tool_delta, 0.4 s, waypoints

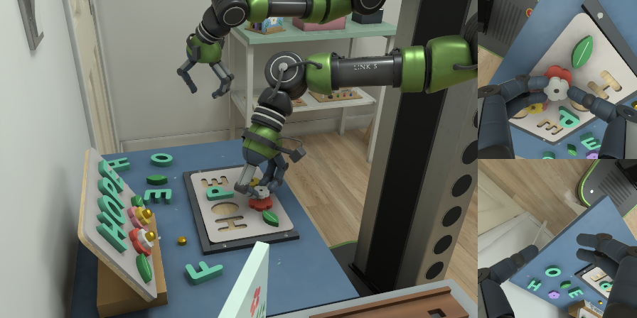R -85 387 1009, 0 100 0, 91 0 -41, 50, tips 0 -34 131, 12 33 132, -12 33 132. L 44 471 680, 0 100 0, -63 0 -78, 24, tips 0 21 129, 12 -19 131, -12 -20 130. Base. Camera 1268, 0 50 87, 100 0 0

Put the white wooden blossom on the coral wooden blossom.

R500500500500500500501t500500499i500500500m500500500 L500500516500500500485t500497499i500503499m500502499 B500500500
